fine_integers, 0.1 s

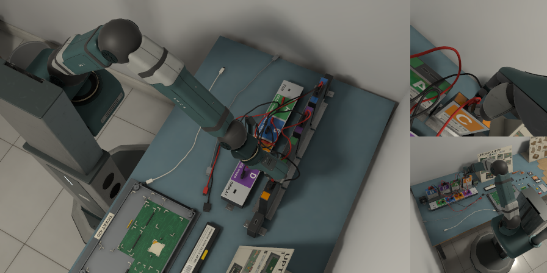R 101 -631 172, 2 -3 -100, 1 -100 3, 0, tips 14 36 124, 17 52 125, 6 45 63. Base. Camera -376 -782 1431, 35 28 -89, 49 -87 -7
10068,-63093,17223,31082,215,299,0,1450,3600,12406,1738,5237,12514,646,4467,6285,0,0,0

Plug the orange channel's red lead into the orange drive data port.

9967,-63069,16715,31142,236,270,36,1650,5400,11807,1938,3537,11814,643,4469,6276,-9,0,-2
